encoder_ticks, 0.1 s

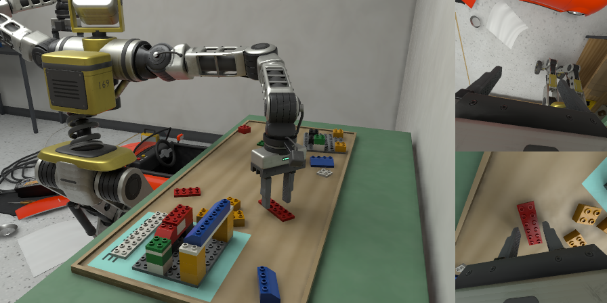R joints 149 84 43 72 81 80 -29, -210 -644 857, 0 0 -100, -78 63 0, 44. L joints 14 113 12 118 123 -101 31, 288 364 1073, 0 0 -100, 0 -100 0, 110. Torso joints 339. Base. Camera -951 -834 1272, 86 36 -37, 38 -92 0
3744,3009,2541,2868,2975,2959,1718,44,2208,3336,2186,3391,3450,896,2401,110,339,0,0,2048

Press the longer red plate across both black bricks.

3751,3014,2556,2867,2972,2937,1718,44,2208,3336,2186,3391,3450,896,2401,110,339,0,0,2048
